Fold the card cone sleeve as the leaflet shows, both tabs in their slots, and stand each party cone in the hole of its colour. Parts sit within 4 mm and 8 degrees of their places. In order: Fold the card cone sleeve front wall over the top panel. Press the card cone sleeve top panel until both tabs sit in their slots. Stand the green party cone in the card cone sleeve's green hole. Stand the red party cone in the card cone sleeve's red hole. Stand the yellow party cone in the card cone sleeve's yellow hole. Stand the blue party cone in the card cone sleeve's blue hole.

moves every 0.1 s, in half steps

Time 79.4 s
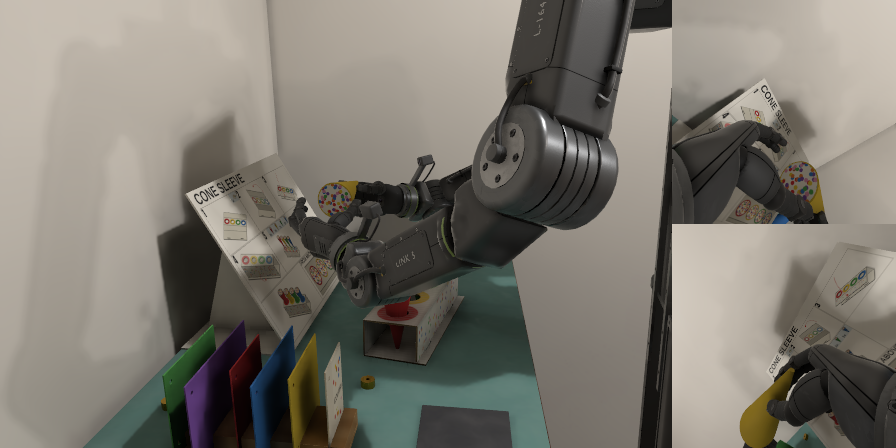C515 R506550501457473414410503544019t514523604i520555605m505555605r492536547l482535543e610528518 L496550472518472594598497480072t512503605i520418606m505419605r492466556l482467549e546522378

hold
hold
hold
hold
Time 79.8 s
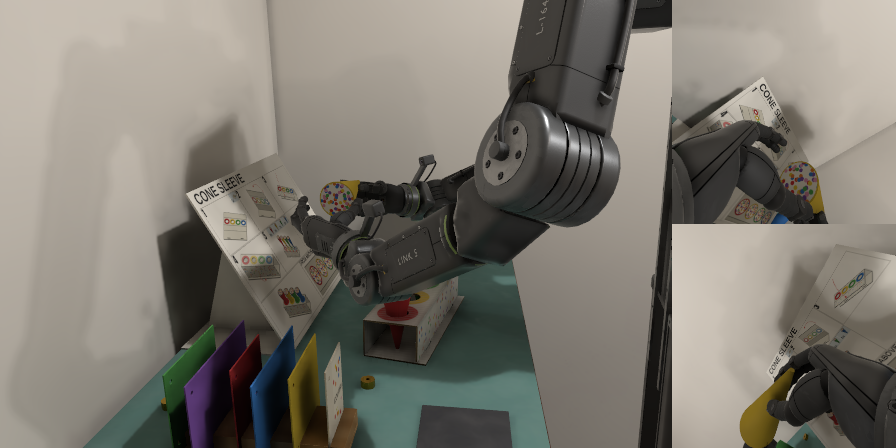C515 R507550502457472414410503544019t514523604i520555605m505555605r492536547l482535543e610528518 L497550473518473594598497480072t512503605i520418606m505419605r492466556l482467549e546522378

L506500509502498500500l501501501
L512500522504496499500t500494501i500502501m500503500r500500499l501501500
L517500537504496499500t500499500i500502500m500501500r500501500
L519500545504496499500t500498500i500501500m500501500r500500499
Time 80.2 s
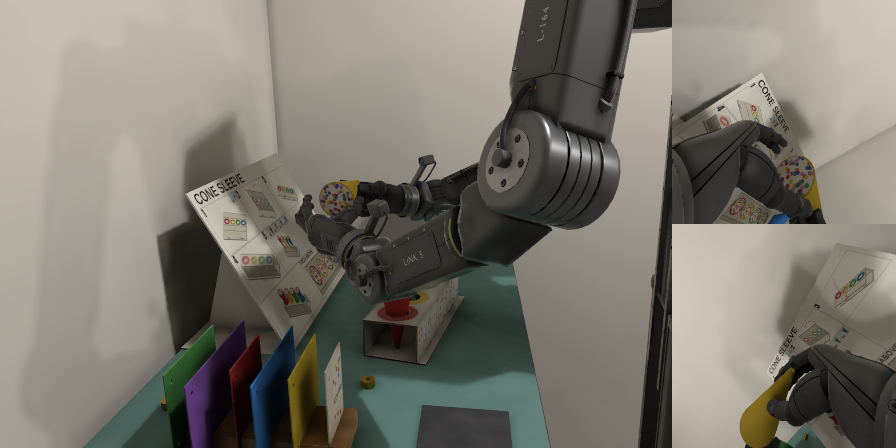C515 R507550501457472414410503544019t514523604i520555605m505555605r492536547l482535543e610528518 L498550478516470594598497482067t513500605i520420606m505420605r492466555l482467550e548523381

L516500540504496499500t500494501i499503500m500503500r500500498l500499499
L511500528t500498500i500502500m500505500r500499500l500500501
Rt500511497m500496499 L507500515t500498500i500503500r500500501l500500501
L505500507t500501499i500502500m500505500
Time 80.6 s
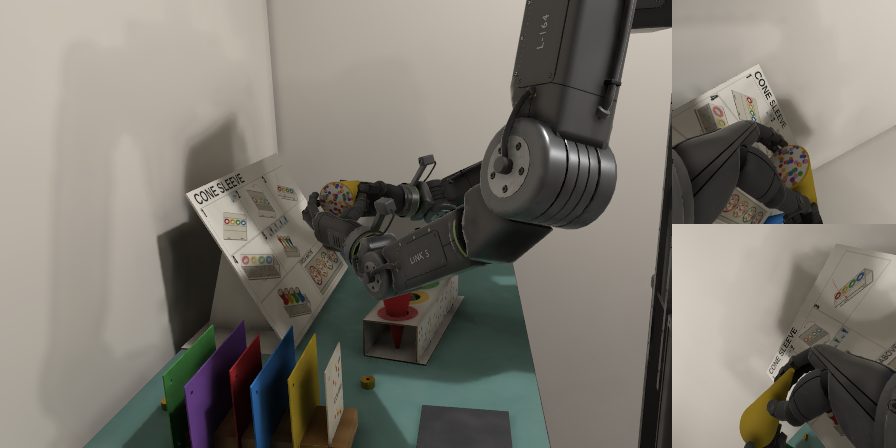C515 R507550502457472414410503544019t513523604i520555605m505555605r492536547l482535543e610528518 L500550483515469594599496483061t513498605i520423606m505425605r492466555l482467550e550525386

Lt500500499i500502499m500505500
Lt500499500i500503500m500505500
L502498502t500497500i500503500m500505500
L503498504t500496500i500505500m500505500
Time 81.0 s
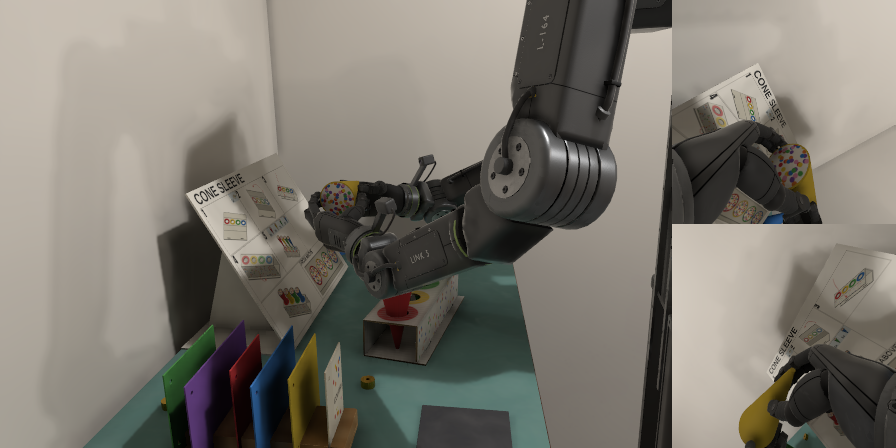C515 R507550502457472414410503544019t513524604i520555605m505555605r492536547l482535543e610528518 L500550483515469594599496483055t513496605i520426606m505430606r492466556l482467550e550525386

Lm501505500
Rt501508498i499496499m500497499 Lt500497500i500504500m501500500
Rt500503500i500499500m500499500 Lt500496500i500505500
R503498504t500499500i500501500m500501500 L504498499498500500500t500501500
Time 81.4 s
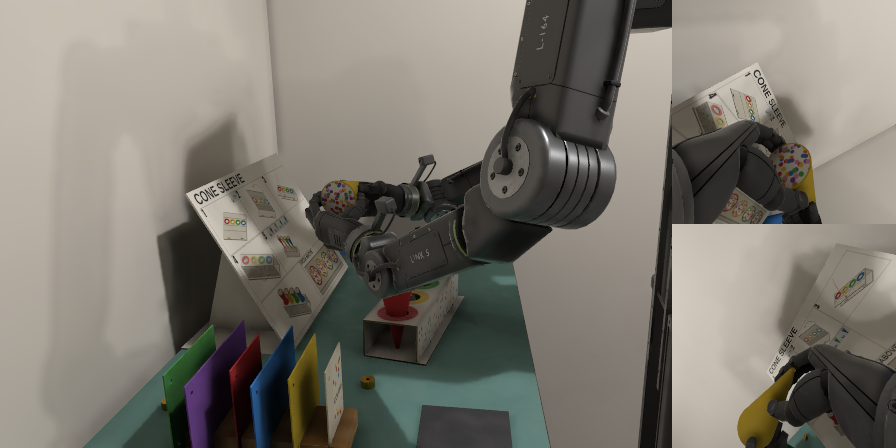C515 R507550502457472414410503544020t513523604i520555605m505555605r492536547l482535543e610528518 L500550483515469594599496483050t513493605i520430606m506431606r492466556l482467550e550525387

R507498515504500499500t500499500i500501500m500501500 L506498499494500501500t500498500i500501500m500503499
R512496532508500499500t500498500i500502500m500502500 L511496496486500503500t500492500i500503500m499506499r500500498l500500498
R517496556513502495500t500498500i500503500m500503500 L517492491477500506500t501486499i499504499m499507498
R518496574519502492500t500494500i500506500m500506500r500500501l500500501 L522490488467498510500t501487499m500506499r500500497l501500498
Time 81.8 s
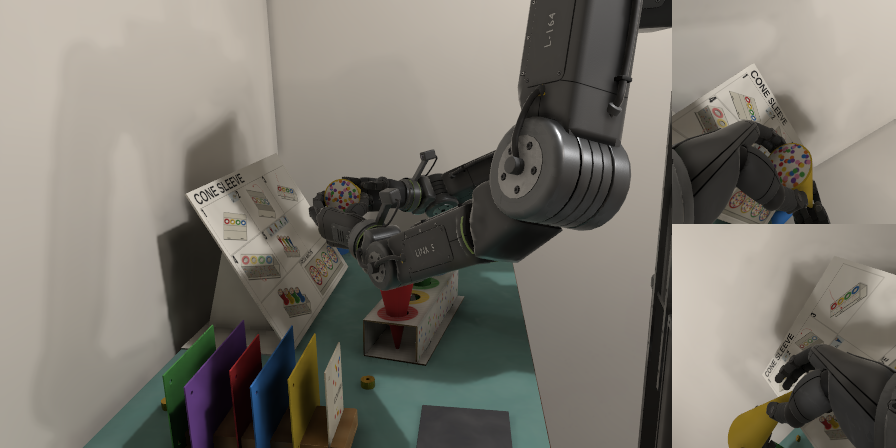C515 R508549509456478413411503545025t513521604i520558605m505558605r492536547l482535543e612527522 L502550483515479597599497484047t513492605i520431605m505433605r492466554l482467549e551525383

R512498583526504489500t500491500i500509500m500509500r500497503l501498502 L526488487463498511500t501487499i499506500m500507499l501500498
R504502585534506485500r500498505l500499504 L526488487461498511500t501488499r500500498
R495504582538508485500r500499503l500499503 L526488487461500511500r500500498l500500498
R491506581540508484500r500500502e507472560 L526488487461500511500r500500498l500500498
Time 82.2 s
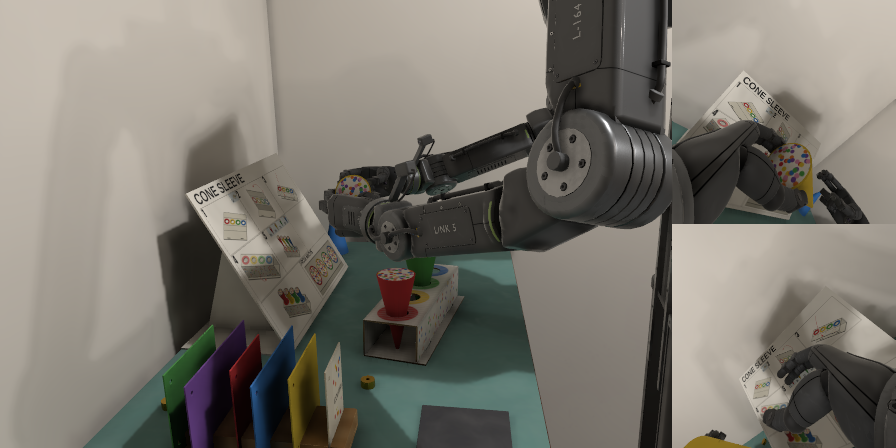C515 R509551524452501412412501548041t513513604i520566605m505566605r492534551l482533547e615522534 L507549481515505599599500485047t513492605i519431606m505434605r492466551l482467547e557523375

R489506580542508484500r500501503l500500501e503470558 L526488487461500511500
R489506580541510482500l500500501e501466561 L528488487461498511500t500488499i500506499r500500498l500499498
R491506579541510482500l500500501e500462563 L528486489461498511500
R491506579541510482500r500500502l500500501 L529486491461498511500
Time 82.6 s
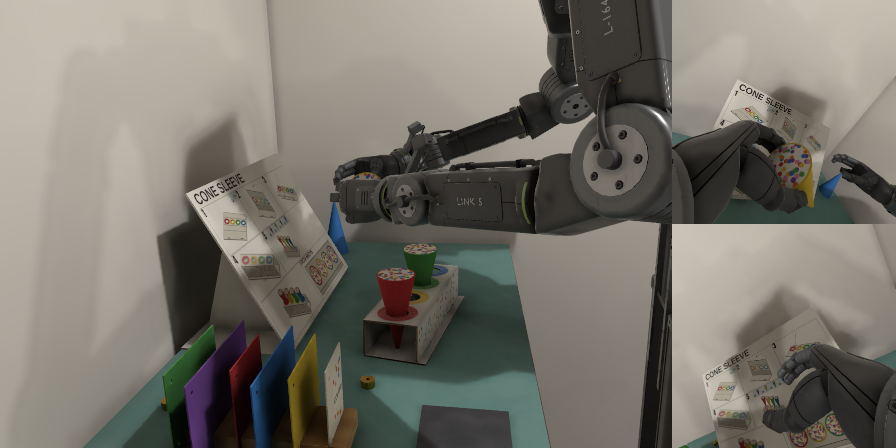C515 R506553539449528419415497553041t513512604i520566605m505566605r492535554l482533548e615516545 L511547478513530595599504485047t513492605i520432605m505434605r492466549l482466544e566521372

R489506580541510482500l500500501 L529488494459498512500r500499498l500499499
R486506578541510482500r500499501l501500502 L530490496459498510500
R488506576541508482500r500499501e480438575 L531490500459498510500
R488508576542508484500e472428577 L533490502461500511500
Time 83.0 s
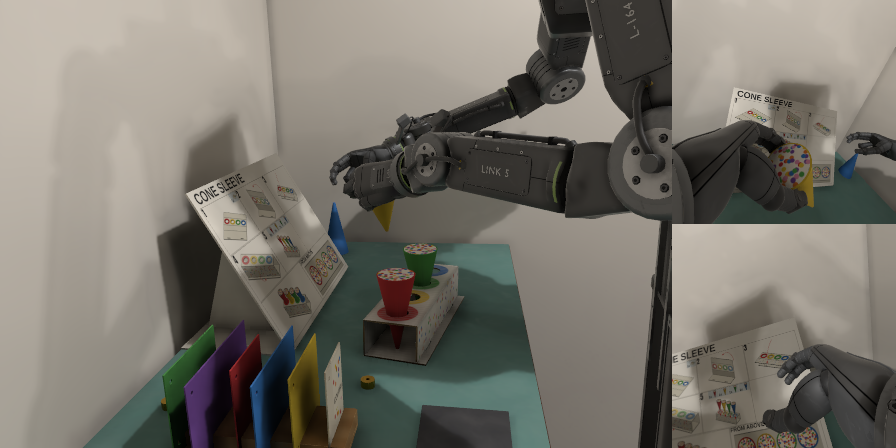C515 R504555554449554432417493556041t513512604i520566605m505566605r492534555l482533550e613507557 L517546478509554584599506485047t513492605i520432605m505434605r492466548l482465544e575522373

R488508578542510484500e463420576 L533490504461500511500
R488508578541510482500 L533490504461500511500r500499499l500499499
R488508578541510482500 L533490504461498509500e531508537
R488508578541510482500 L533492504461498509500e530508539
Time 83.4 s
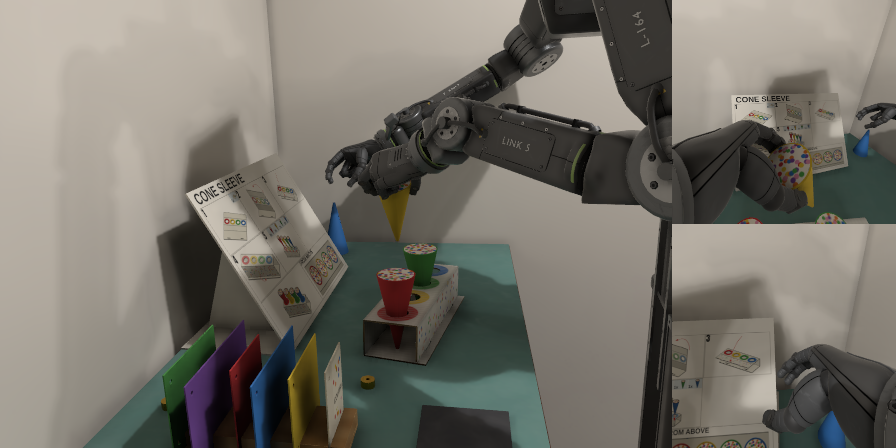C515 R501558569453574452420487558041t513512604i520566605m505566605r492534556l482533550e605493570 L522545478504573568598509484047t513492605i520432605m505434605r492465547l482465543e581523379

R490508577541510482500e438426540 L533494504459498512500e529506543
R490512577541510482500e440438528 L531502504459500512500e525506544
R492522575539508482500 L525524503459500512500e500508535
R491532569535506483500 L519550505461500509500e473512521
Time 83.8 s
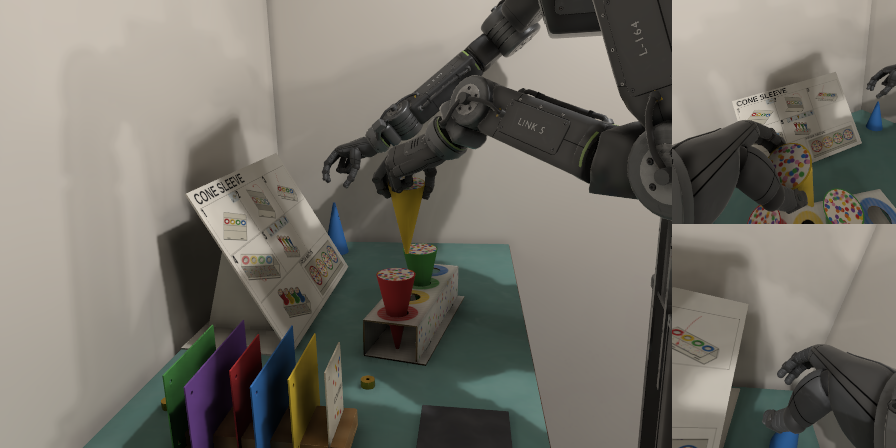C515 R499562584459587474422480559041t513512604i520566605m505566605r492534556l482533550e595483575 L527548479498588547598512482047t513492605i520432605m505434605r492465547l482464543e585524386

R491542561530506486500 L511570502465498509500e460512516
R490548555524504489500 L502576500469498508500e471510518
R492544542519504492500 L502562498479500506500e487506515
R497532529513502493500 L502538500e496504511
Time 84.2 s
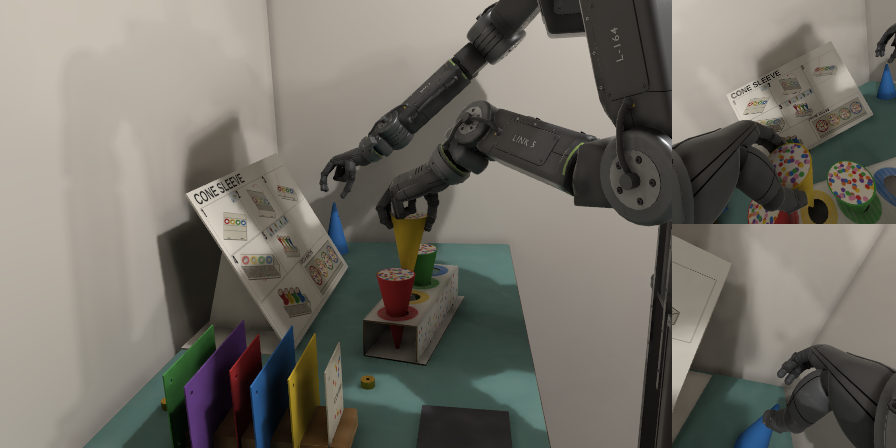C515 R497570594464593488422477558041t513512604i520566605m505566605r492534556l482533550e587486573 L528561479493595531597513480047t513492605i520432605m505434605r492465547l482464543e580526389

R501518514 L504518499496500501500e499502504
R501508504 L502508498
hold
hold
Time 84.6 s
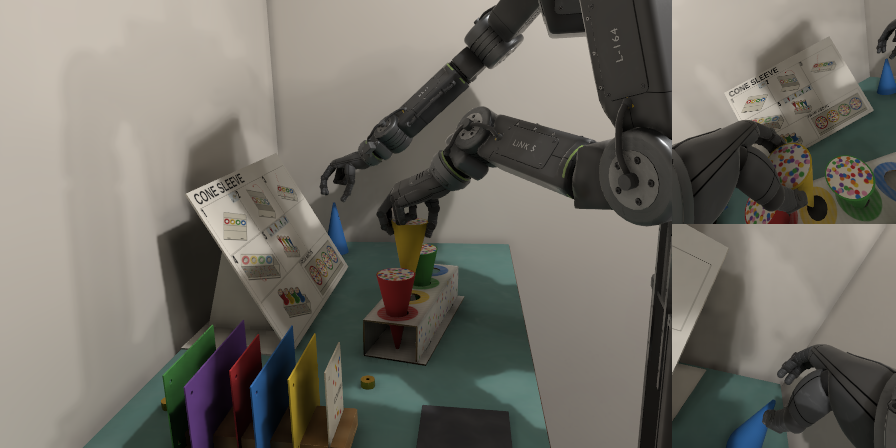C515 R497572596465593490422477558041t513512604i520566605m505566605r492534556l482533550e585488571 L528563479493595530597513480047t513492605i520432605m505434605r492465547l482464543e580526389

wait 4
R502496498
hold
R501496496
hold
hold
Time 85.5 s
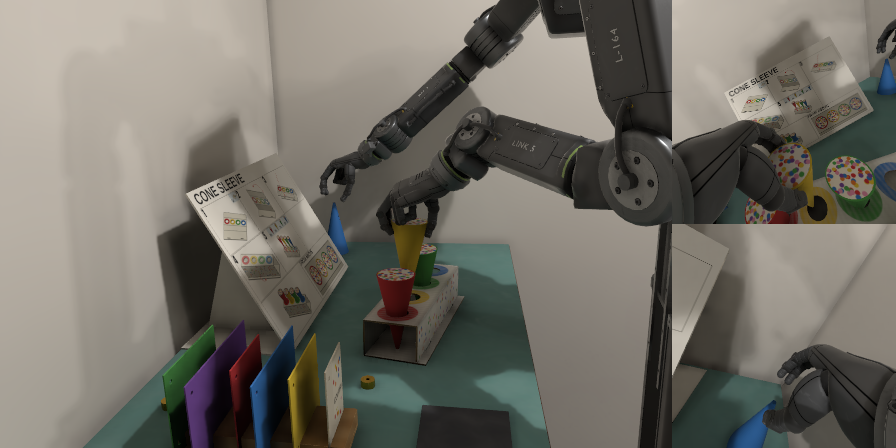C515 R497571596465593490422477558041t513512604i520566605m505566605r492534556l482533550e585488571 L528563479493595530597513480047t513492605i520432605m505434605r492465547l482464543e580526389

hold
R502504498 L502502498502500498500
R504512499 L501508496505500495500
R504524499 L501520496507500495500
R502532500t500503500i500497500m500497500 L499536494507500495500
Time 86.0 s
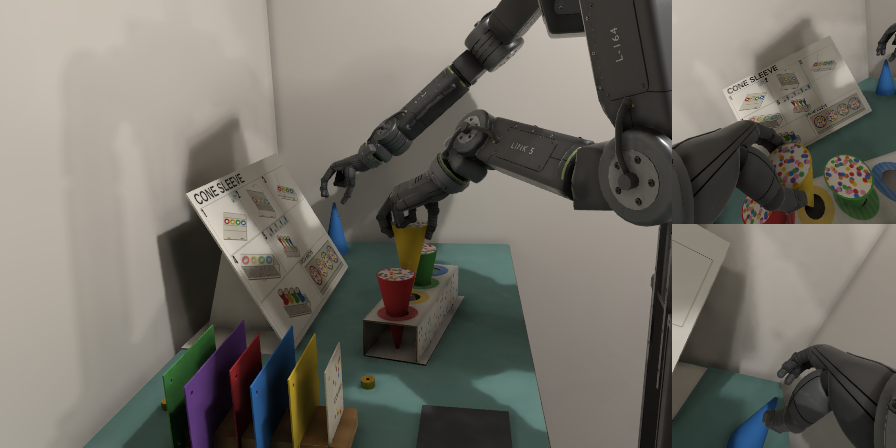C515 R498574596466593490421477558041t513512604i520566605m505566605r492534556l482533550e585491570 L528564479495595532597511481047t513492605i520432605m505434605r492465547l482464543e580526389

R502540498t500504500i499498500m500498500r500500499 L499552496
R502544498t500502500i500498500m500498500r499500500 L499560496504500497500
R502544498502502500500t500504500i500498500m500498500 L502556498
R504542499t500501500i500498500 L504544497
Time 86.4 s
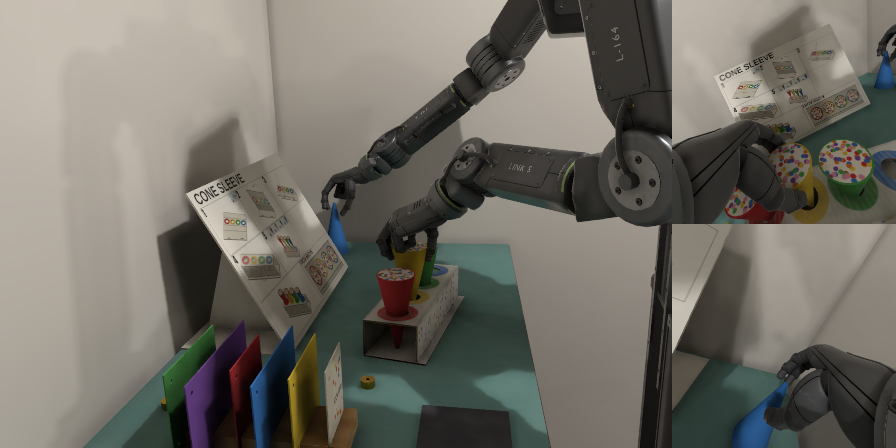C515 R497582596466593490421477558036t513515605i520564605m505564605r491534555l482533550e584501562 L527574479497594534598510481047t513492605i520432605m505434605r492465547l482464543e580526389

R504532497t500504500i500498500m500498500 L502530498
R506524497t500501500i500498500m500498500r501500500 L502518498t500491499i499504500m500505499r500499500
R504512497t500504500i500495500m500495500 L502508498t500497500i500501500m500502500r500499500
Rt500504500i500495500m500495500 L502502498t500501500i500499500m500499500r500501500
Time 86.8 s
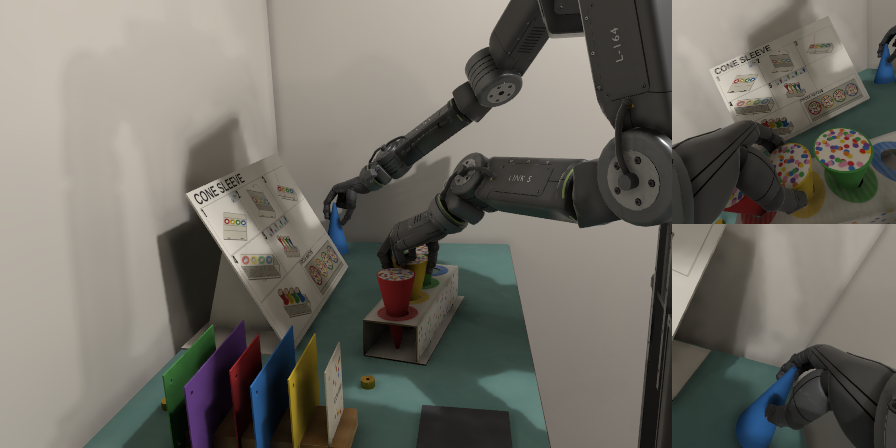C515 R498587596466593490422477558030t513518605i520561605m505561605r492534556l482533550e581507555 L528579479497594534598510481047t512493604i520431605m505434605r492464547l482464543e580526390

R502500498t500505500i500495500m500495500 Lt500501500i500499500r500501500
R502500498t500505500i500495500m500495500 Lt500501500i500498500m500498500
Rt500504500i500495500m500495500 Lt500502500i500497500m500497500
R500500498t500502499i500498499m500499499 Lt500505500i500494500m500493500r500500501l500501501
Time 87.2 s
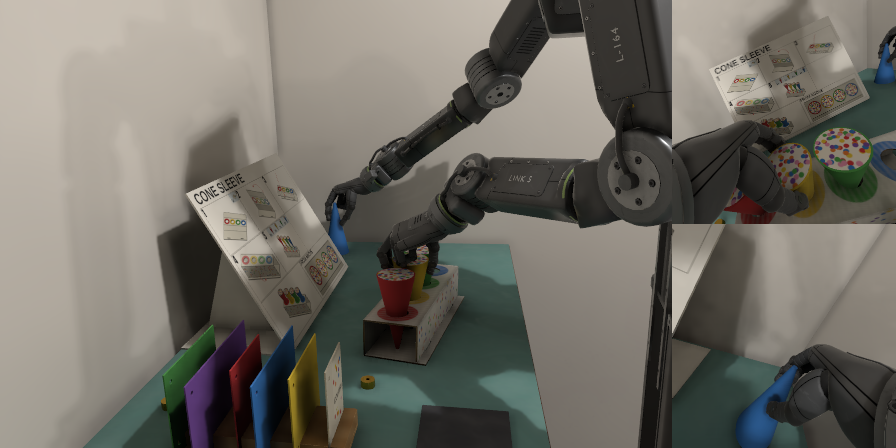C515 R498587596466593491422477558022t513522605i520556606m505556606r492534556l482533550e581507555 L528579479497594534598510481052t512495604i520429605m505431605r492465547l482464543e580526390

R500502498t500507498i499497499m500497498r500500499l500500499 Lt500510500i500489500m500487500r500501503l501502502
R500500498t500512496i499495498m500495497r500500497l500500498 L500498498t500508500l501503503
R500488498498500500500 L500486498t500504500r500501506l500501504
R500470498494498503500i499494498l500500498 L500470498504500499500l500501503e493498487
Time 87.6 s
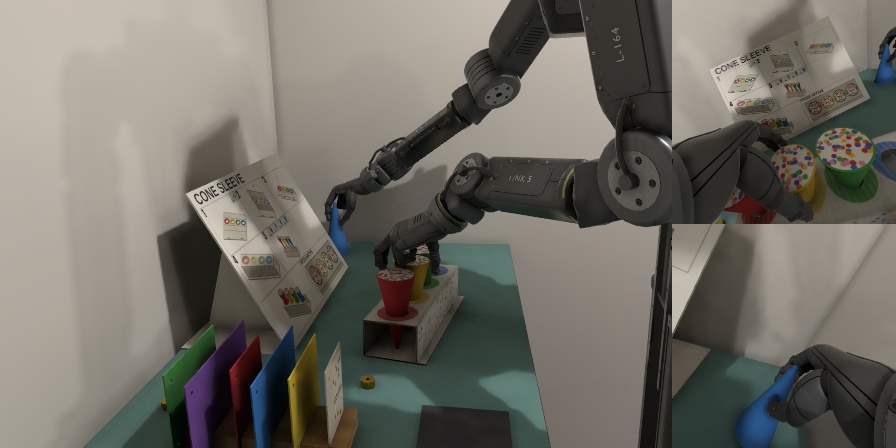C515 R498587596466593490422477558020t513523604i520556605m505556605r492534553l482533548e580507555 L527578479497594534598510481072t512504604i520419605m505419605r492466551l482467546e580526390

R502448491487498507500i499494499r500500498l501500498 L499452496510500498500l500500503
R506430480479496510500t501511498r500500498 L495440495517500495500r499500502l500500503
R513424461472494511500i499495499r500500498l500500498 L486442492527502493500l500500501
R516422444464492515500 L476452490535502491500r500500501l500500501
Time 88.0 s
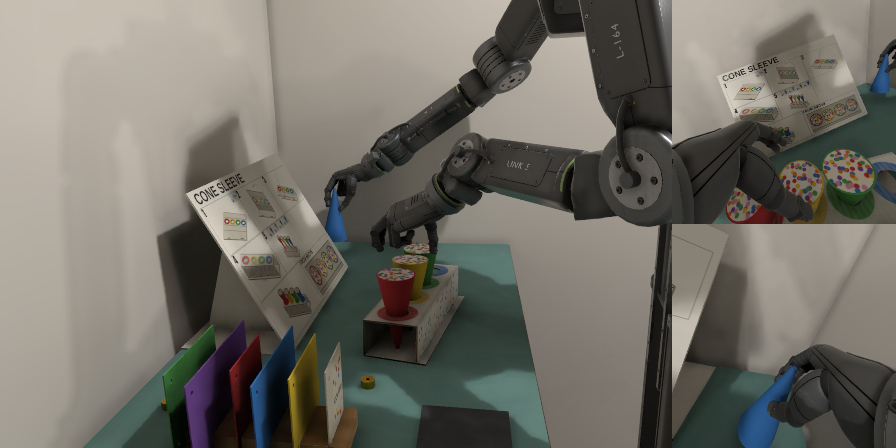C515 R498577593461590480422479559020t512523604i520555605m505556605r492534551l483533546e589499564 L526568479500590543598509481072t512503605i520418605m505419605r491466555l482467549e578525385

R518424434461492518500m500495499r499500498l500500498 L470462489539502491500r500500501
R515424430459490518500 L468466492542502488500
R515424428457490518500t502511497r500500498l500501498 L468466492542502488500
R515430428457490518500e557504497 L468468492542502488500
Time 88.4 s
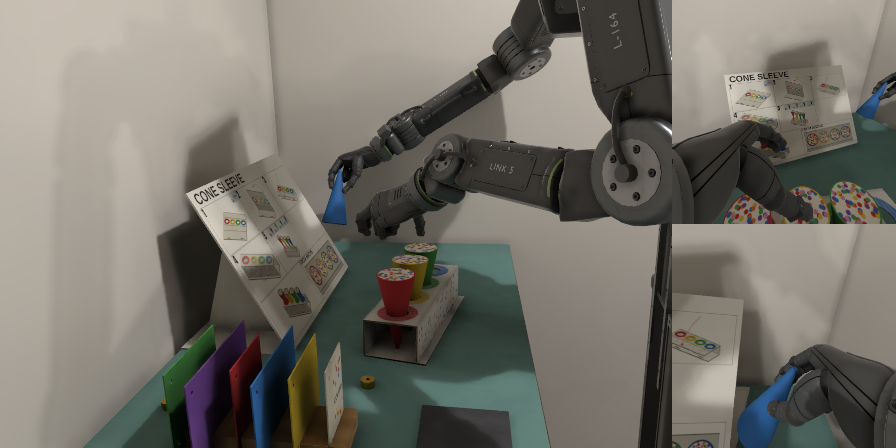C515 R501563581454578457421486559020t513523605i520555605m505556605r492533549l482534544e600494569 L521562478507576564598506482072t512503605i520418605m505419605r492466555l482467549e572524377

R514442424457490520500e550520484 L468468492543500490500
R516458424459490520500r500501499l500501499 L468470492543500490500
R517474419457492520500 L469474496542502488500
R517486419457492520500 L470480502542502488500
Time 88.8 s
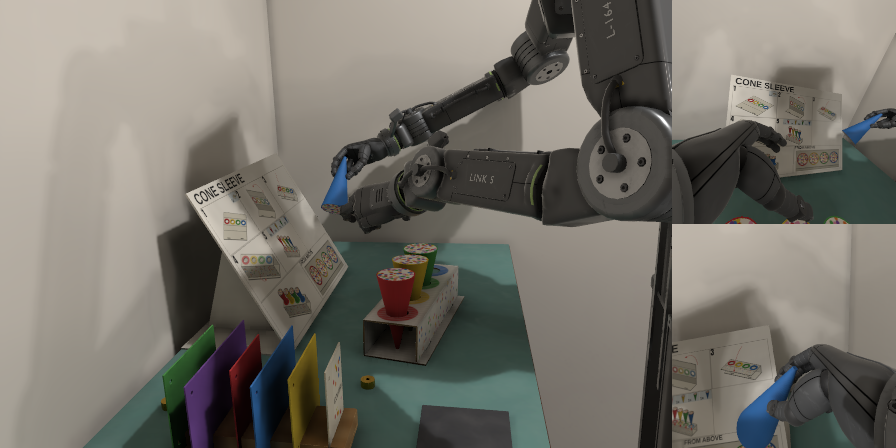C515 R503554566449558436419492558020t513523605i520556605m505555605r492534548l482535543e609498566 L515555478512556582598504483072t512503605i520418605m505419605r492466555l482467549e567522372

R517492417457492520500 L471488508542502488500
R517494417459492518500r499501499 L474492511543500490500
R517494417459492518500 L476494513543500490500
R519494415459492518500 L476494515543500490500
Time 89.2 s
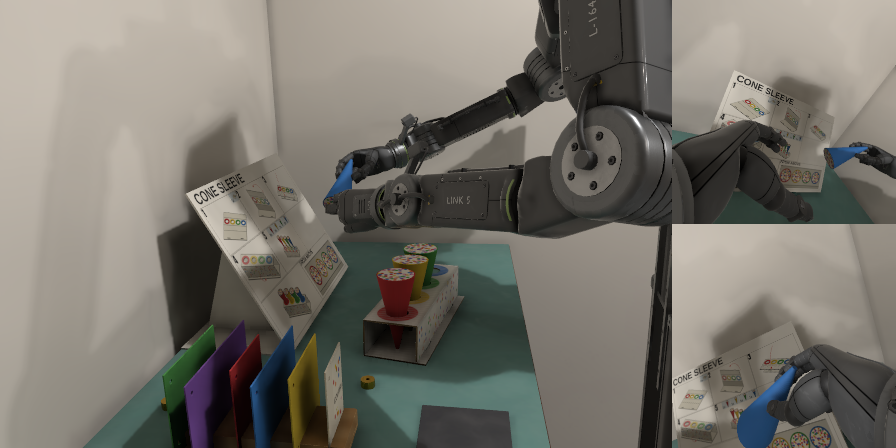C515 R506553551447533422417498555020t513523605i520556605m505555605r491535547l482535543e613507558 L510553481516531594598501483072t512503605i520418605m505419605r492466555l482467549e561522373

R519496415459492520500 L476496515542502488500
R517496415459492520500e505548438 L476496515542502488500
R515496416459490520500e500544437 L477494517542502488500
R515496416459490518500 L477494517542500488500
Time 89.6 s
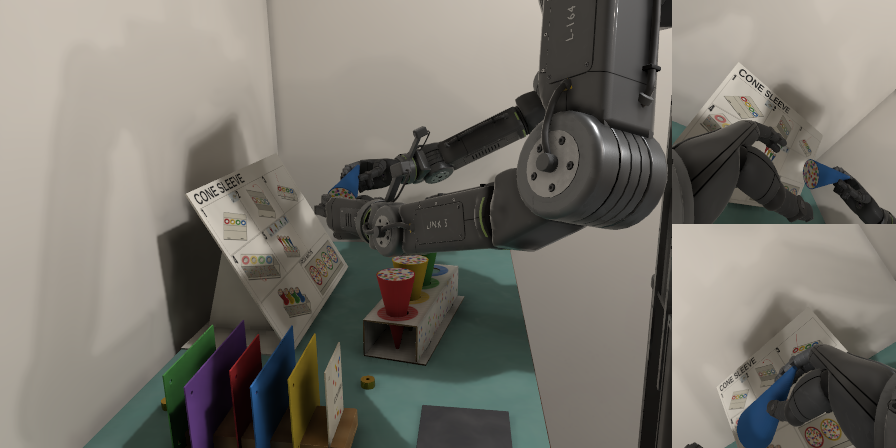C515 R509551536449505414414501551020t513523605i520556605m505555605r491535547l482535543e614515547 L505551484519504598598499481072t512503605i520418605m505419605r492466555l482467549e555523378

R516496413459492518500 L479494518541500488500
R517496417463492517500 L484496521539502491500e484514554
R514496432470494514500 L492498520531502492500e489512549
R511496451478494510500 L499498518521502494500
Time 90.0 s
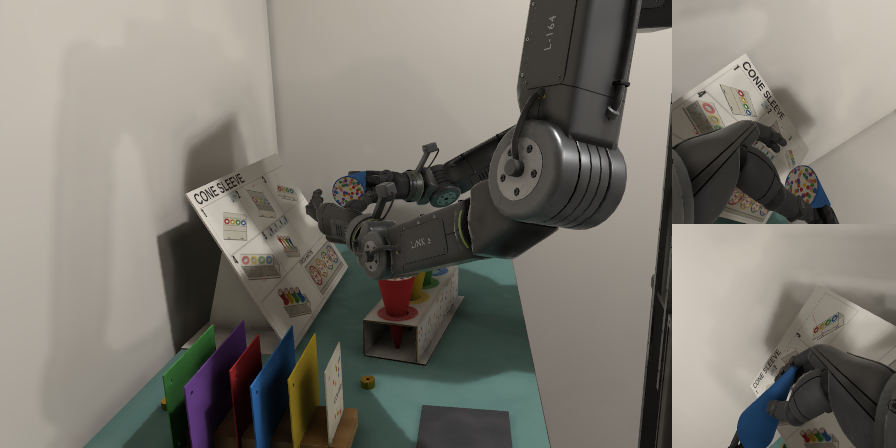C515 R511550521454479414411503546020t513523605i520556605m505555605r491535547l482535543e613521537 L502550488519479596598497480072t512503605i520418605m505418605r492466555l482467549e552526387

R507498472487496507500 L502498512512500498500
R504498487 L501500506506500499500
L500500502
L502498500502500500500
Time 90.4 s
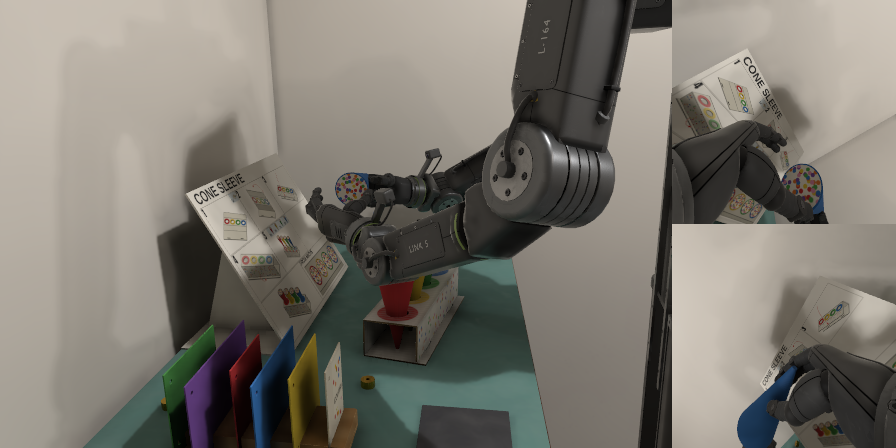C515 R512549518456473414411503545020t513523605i520556605m505555605r491535547l482535543e613522534 L502550489519473594598496480072t512503605i520418605m505418605r492466555l482467549e551526390

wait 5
R502500500
hold
R502500500
hold
hold
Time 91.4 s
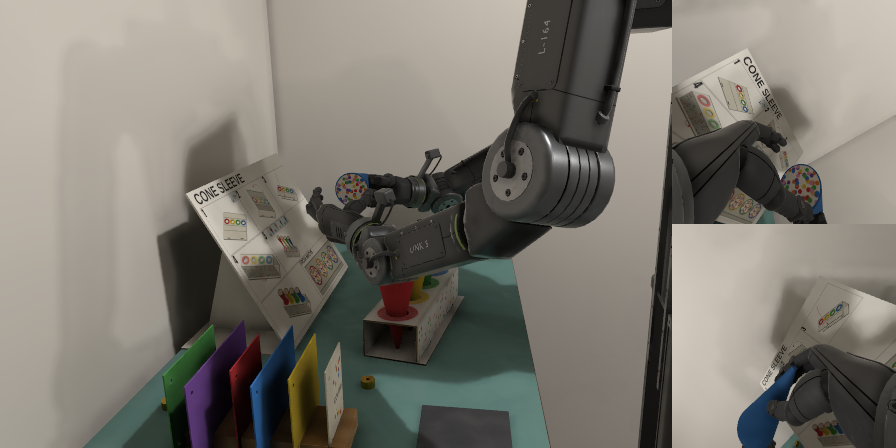C515 R512549518456473414411503545020t513523605i520556605m505555605r491535547l482535543e613522534 L502550489519473594598496480072t512503605i520418605m505418605r492466555l482467549e551526390

L508500509500494500500t500498500i500501500m500501500
L514500520502490500500t500493501i500504501m500503500r500500499
L523500534502486498500t500499500i500501500m500501500r500499500
L526500542502484500500t500495500i500503500m500503500r500500499
